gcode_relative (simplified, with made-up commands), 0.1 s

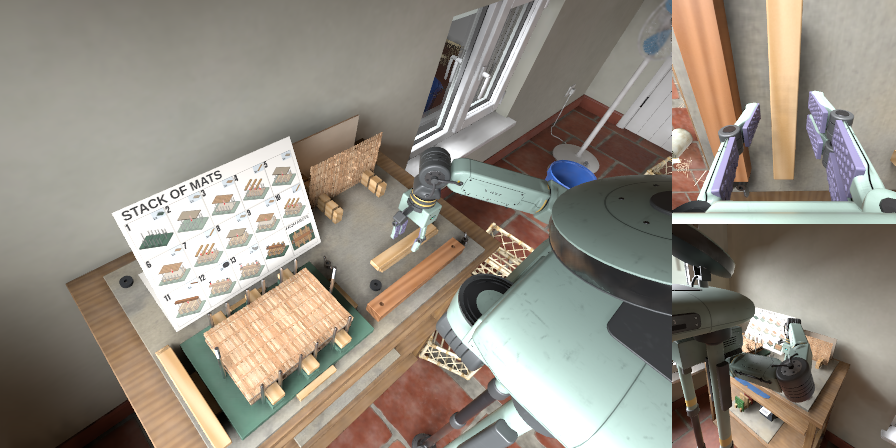R 506 -153 82, 0 0 -100, 100 -2 0, 50. Base. Camera 191 493 891, 43 -49 -76, -66 -75 11

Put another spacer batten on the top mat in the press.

G91 G1 X-0.5 Y-0.6 Z-5.7 A-0.2 B-0.1 C-0.2 S10.0
